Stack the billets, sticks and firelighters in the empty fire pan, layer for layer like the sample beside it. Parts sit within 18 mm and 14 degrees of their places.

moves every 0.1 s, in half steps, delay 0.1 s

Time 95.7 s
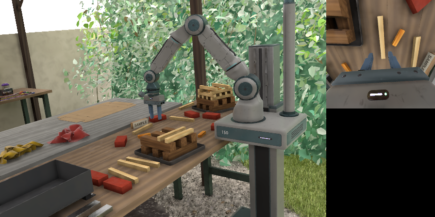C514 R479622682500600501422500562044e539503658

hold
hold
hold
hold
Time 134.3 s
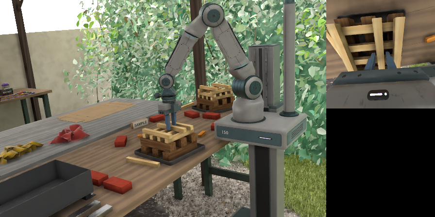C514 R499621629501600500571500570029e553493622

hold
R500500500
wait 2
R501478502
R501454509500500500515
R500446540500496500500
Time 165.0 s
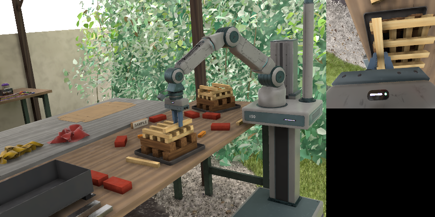C514 R507615613500600501430500572019e575520656

hold
hold
hold
hold
R501478502
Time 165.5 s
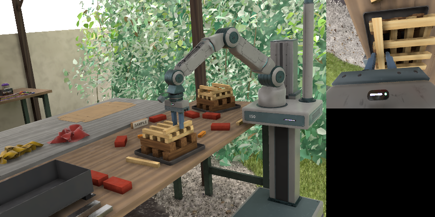C514 R507617613500600501430500571029e575521655

R504456507500500500517
R516446528
R530452554500498500500
R541468579500492500500
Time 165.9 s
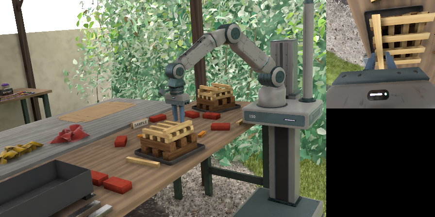C514 R509608617500600501430500571029e578517658

R549488592500488500500
R551508595500488500500
R552520593500488500500
R552528593502486499500
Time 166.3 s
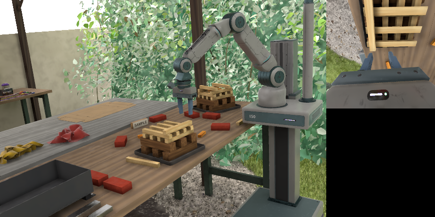C514 R519607636500600500424499566046e586504669

R549532592502486499500
R549534592502486499500
R548536590500486500500
R547538589500486500500
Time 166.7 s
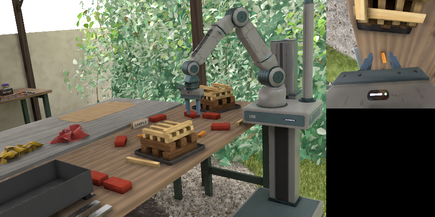C514 R530614655500600501418499557046e592498678

R547540584501488497500
R539540572502490499500
R531540556500494500500
R519538538
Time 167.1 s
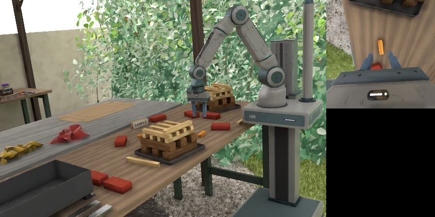C514 R539622672500600501413499550046e594496685

R511532521
R505520508
hold
R500500500
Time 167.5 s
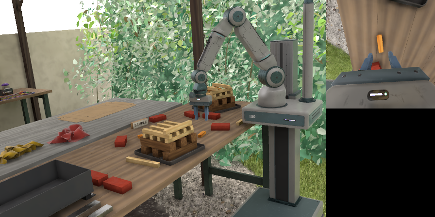C514 R541628676500600500413500550046e592497686

hold
R500502500
R499518498500498500500
R497538495
R495556492
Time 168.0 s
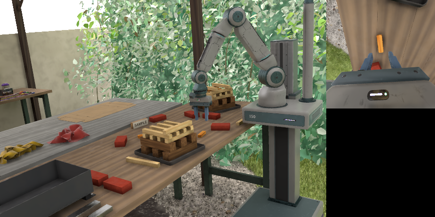C514 R541629676500600501413500549046e591498686

R496564493
R498562497
R500552500
R500538500
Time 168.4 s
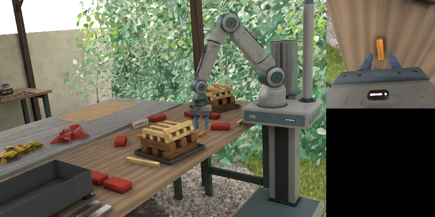C514 R540641674500600501413500549046e581505684

R500526500
R500514500
hold
hold
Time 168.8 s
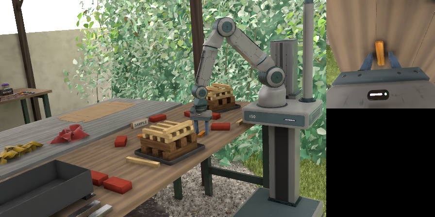C514 R540648674500600500413500549046e577509683

R500498500500500500471
hold
R500500500
hold
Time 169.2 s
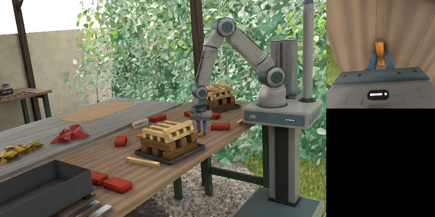C514 R540647674500600500413500549021e577509683

hold
R500500500500500500495
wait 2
R499478498
R498452497
R491426487500502500500
R480414472500504500500
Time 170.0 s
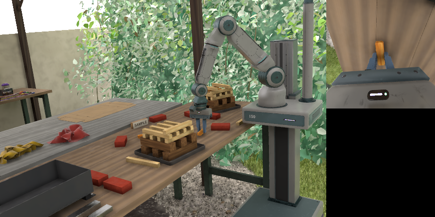C514 R540643674500600500413500549021e580506683

R464414454502508499500
R454420439502510499500
R446430430500512500500
R441436426498514501500
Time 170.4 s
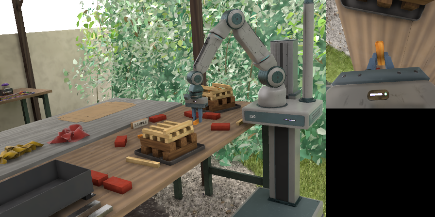C514 R533625665500600501416499554021e589500681

R439444423500514500500
R437448419500514500500
R436456418500514500500
R436460418498514501500
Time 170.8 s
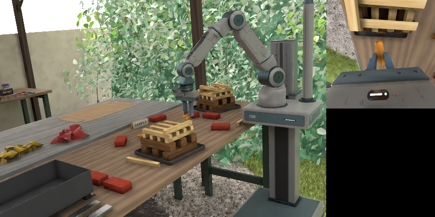C514 R520613649500600501421499562021e587502674

R435468416498512501500
R435478416500512500500
R442492423500508500500
R449504435498506501500
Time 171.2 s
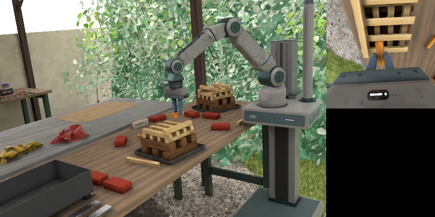C514 R507606631501600501428500569021e579511665

R466514458
R481522477
R492516491
hold
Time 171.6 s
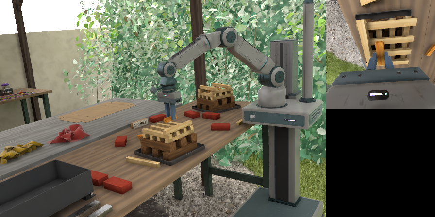C514 R499609621501600501430500571021e573521659

R500500500
hold
R500504500
R498518501
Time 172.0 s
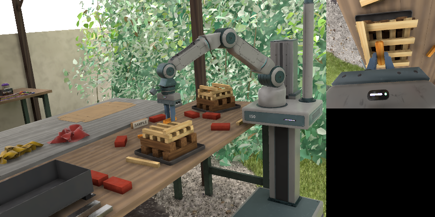C514 R499609621500600500430500571021e573521659

R498534501
R498536501
R498528501500500500510
R500514500
